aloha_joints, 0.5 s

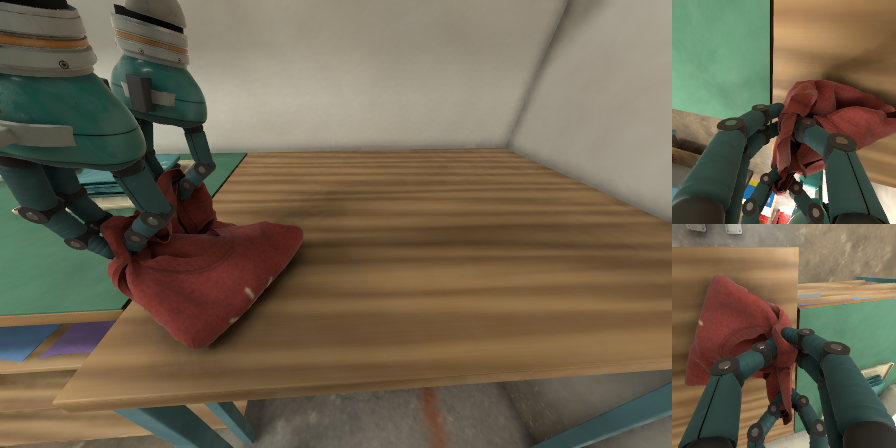R joints 94 6 -75 81 77 -75 0, 370 214 114, 8 24 -97, -8 97 23, 0, tips 0 -10 145, 12 4 146, -12 6 148. L joints 85 53 -76 92 -95 96 -28, 477 223 115, -7 24 -97, 7 -97 -24, 0, tips 0 10 146, 12 -7 147, -12 -5 147. Torso joints 483. Base. Head 0 36. Camera 196 0 254, 81 0 -58, 0 -100 0
[1.477, 0.917, -1.327, 1.606, -1.661, 1.676, -0.497, 0.00, 0.000, 0.010, 0.146, 0.012, -0.007, 0.147, -0.012, -0.005, 0.147, 1.638, 0.103, -1.300, 1.407, 1.341, -1.304, -0.006, 0.00, 0.000, -0.010, 0.145, 0.012, 0.004, 0.146, -0.012, 0.006, 0.148, 0.483, 0.000, 0.000, 0.000, 0.000, 0.621]

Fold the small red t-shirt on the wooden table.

[1.483, 0.922, -1.317, 1.611, -1.648, 1.679, -0.496, 0.00, 0.000, -0.019, 0.128, 0.012, 0.017, 0.134, -0.012, 0.016, 0.135, 1.648, 0.109, -1.294, 1.417, 1.350, -1.323, -0.003, 0.00, 0.000, 0.016, 0.130, 0.012, -0.015, 0.136, -0.012, -0.017, 0.134, 0.483, 0.000, 0.000, 0.000, 0.001, 0.621]
